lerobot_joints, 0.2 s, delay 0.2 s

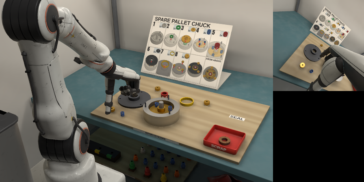R joints -20 -12 141 -51 26 57, 483 108 84, 0 0 -100, 99 -12 0, 99, tips 21 -15 175, 21 148 176, 9 62 105, -14 57 94, -30 55 84. Torso joints 481. Base. Camera -450 -595 776, 72 49 -49, 53 -85 -6
{"j1.pos": -19.6, "j2.pos": -12.0, "j3.pos": 141.4, "j4.pos": -50.8, "j5.pos": 26.4, "j6.pos": 56.8, "grip.pos": 72, "thumb_x.pos": 21.4, "thumb_y.pos": -14.8, "thumb_z.pos": 175.5, "index_x.pos": 21.2, "index_y.pos": 148.5, "index_z.pos": 176.0, "middle_x.pos": 9.2, "middle_y.pos": 61.6, "middle_z.pos": 105.1, "ring_x.pos": -14.0, "ring_y.pos": 57.1, "ring_z.pos": 93.7, "little_x.pos": -30.0, "little_y.pos": 55.2, "little_z.pos": 84.3, "t1.pos": 481.3, "forward.pos": 0.0, "left.pos": 0.0, "turn_left.pos": 0.0}

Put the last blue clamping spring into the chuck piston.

{"j1.pos": -17.6, "j2.pos": -12.3, "j3.pos": 141.8, "j4.pos": -43.4, "j5.pos": 22.2, "j6.pos": 46.3, "grip.pos": 61, "thumb_x.pos": 21.2, "thumb_y.pos": -4.4, "thumb_z.pos": 176.4, "index_x.pos": 21.2, "index_y.pos": 132.2, "index_z.pos": 177.8, "middle_x.pos": 9.2, "middle_y.pos": 61.9, "middle_z.pos": 104.6, "ring_x.pos": -14.2, "ring_y.pos": 57.1, "ring_z.pos": 93.6, "little_x.pos": -29.5, "little_y.pos": 55.1, "little_z.pos": 84.5, "t1.pos": 481.3, "forward.pos": 0.0, "left.pos": 0.0, "turn_left.pos": 0.0}
